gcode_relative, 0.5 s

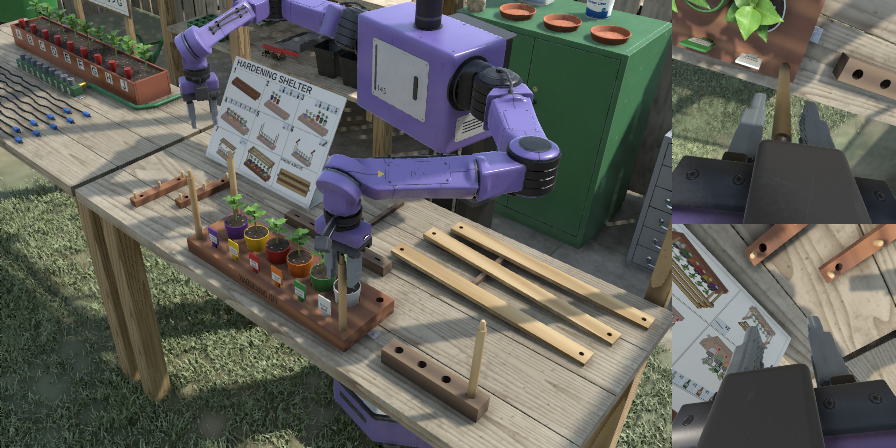R 455 -401 173, -1 1 -100, 96 -28 -1, 46. L 532 333 177, 0 0 -100, -34 94 0, 36. Base. Camera 1118 1136 1008, -47 -66 -58, -81 58 -1

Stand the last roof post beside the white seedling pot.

T1 G91 G1 X74.4 Y-2.1 Z-44.7 A-0.1 B0.2 C-36.0 S45.9
T2 G91 G1 X0.3 Y2.3 Z45.5
